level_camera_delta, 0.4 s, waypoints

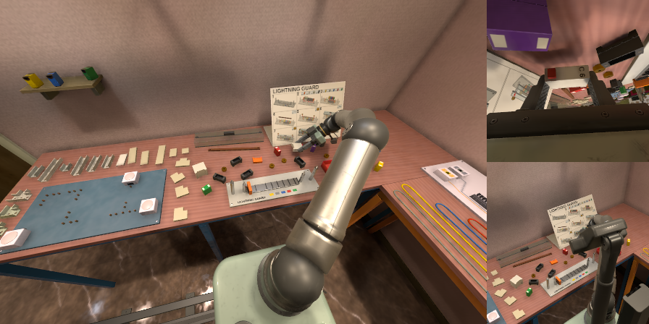R 292 584 624, -70 71 -7, -5 -14 -99, 55. Base. Head -12 49. Camera 631, 0 75 66, 100 0 0

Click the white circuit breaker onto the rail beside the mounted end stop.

R469482469463535497490 B500500500 E500500
